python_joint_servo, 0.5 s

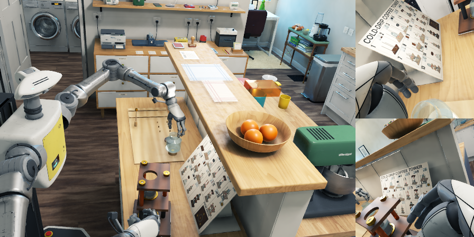R joints 20 69 3 88 -53 78 -169, 524 -360 1090, -29 82 -50, 94 33 0, 19, tips 16 33 134, 25 69 135, 6 68 135, -11 69 131. L joints 70 87 -68 108 107 -49 -15, 631 368 962, 0 0 -100, -66 75 0, 72, tips 11 -7 134, 26 -95 136, 7 -96 135, -11 -43 72. Torso joints 640. Base. Camera 591 -1080 1888, 3 86 -50, 100 1 8
right.servo_j([0.352, 1.205, 0.054, 1.534, -0.918, 1.356, -2.949])
right.gripper.move(0.019)
right.move_thumb(0.016, 0.033, 0.134)
right.move_index(0.025, 0.069, 0.135)
right.move_middle(0.006, 0.068, 0.135)
right.move_ring(-0.011, 0.069, 0.131)
left.servo_j([1.222, 1.511, -1.184, 1.883, 1.867, -0.850, -0.264])
left.gripper.move(0.072)
left.move_thumb(0.011, -0.007, 0.134)
left.move_index(0.026, -0.095, 0.136)
left.move_middle(0.007, -0.096, 0.135)
left.move_ring(-0.011, -0.043, 0.072)
torso.move(0.640)
base.move(0.000, 0.000, 0.000)

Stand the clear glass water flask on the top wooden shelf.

right.move_index(0.025, 0.068, 0.136)
left.servo_j([1.182, 1.497, -1.197, 1.889, 1.834, -0.806, -0.264])
left.gripper.move(0.045)
left.move_thumb(0.013, -0.021, 0.133)
left.move_index(0.025, -0.087, 0.136)
left.move_middle(0.007, -0.087, 0.135)
left.move_ring(-0.011, -0.043, 0.070)
